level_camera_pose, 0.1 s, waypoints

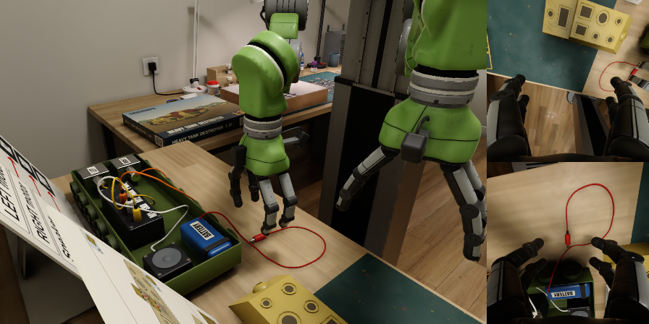R 30 351 490, 0 100 1, 51 1 -86, 72, tips 19 -44 147, 18 44 146, -18 44 146, -18 -44 146. L 203 252 340, 0 100 0, -78 0 62, 126, tips 18 74 147, 18 -74 147, -18 -74 147, -18 74 147. Base. Camera 420, 0 46 89, 100 0 0
R507588372500600501551501414072t500500500i500500500m500500500r500500500 L551563335500600500422500562126t500500500i500500500m500500500r500500500 B500500500

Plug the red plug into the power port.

R507588372500600500552500414070t500502497i500497497m500497497r500503497
